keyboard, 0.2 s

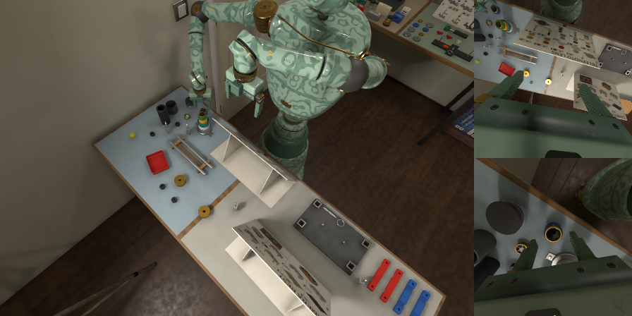R -166 1101 937, 1 100 0, 100 -1 1, 64. L 35 648 565, 0 100 0, 75 0 -66, 110. Base. Camera 1941, 2 87 49, 100 -2 0

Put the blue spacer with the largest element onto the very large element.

R> f6
